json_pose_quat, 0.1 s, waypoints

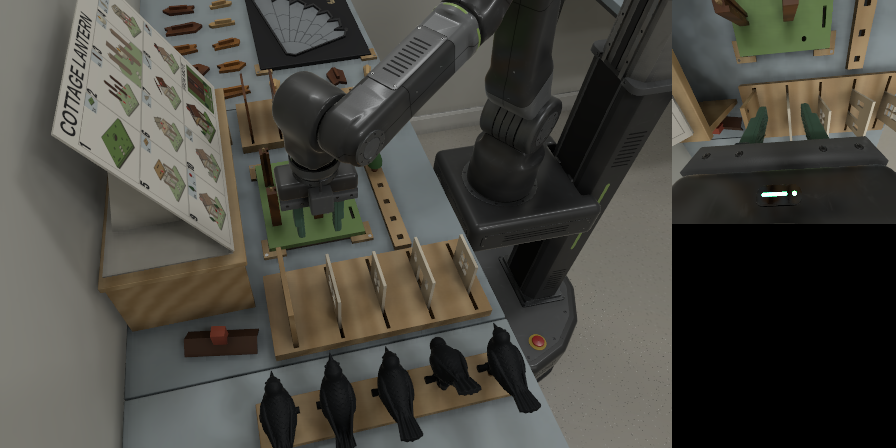R 505 224 145, 0 -1 -100, -100 -2 0, 46. Base. Camera 569 724 763, -11 -62 -77, -98 20 -2
{"arm": {"position": [0.505, 0.224, 0.145], "rotation": [0.003, 0.714, -0.700, 0.002], "gripper": 0.046}, "base": [0.000, 0.000, 0.000]}

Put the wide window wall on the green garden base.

{"arm": {"position": [0.497, 0.281, 0.129], "rotation": [0.000, 0.712, -0.702, -0.004]}, "base": [0.000, 0.000, -0.001]}
